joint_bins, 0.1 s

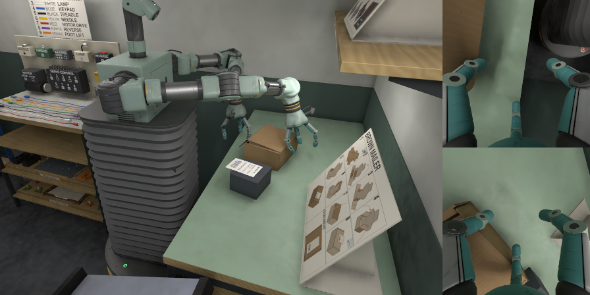R joints 95 -18 -120 34 -106 82 -71, 674 76 78, 36 -13 -93, 15 -97 19, 86, tips 0 -51 146, 45 26 147, -44 26 146. L joints 88 52 -103 134 -134 88 -92, 387 197 33, 14 -11 -98, -87 -48 -7, 112, tips 0 65 147, 54 -31 147, -56 -32 146. Torso joints 308. Base. Camera 571 -1003 645, -19 85 -49, 98 22 1

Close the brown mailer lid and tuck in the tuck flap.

128 128 128 128 128 128 128 159 128 128 128 128 128 128 127 128 128 128 128 128 129 126 128 130 226 128 132 128 132 126 127 124 126 128 128 128 128 128
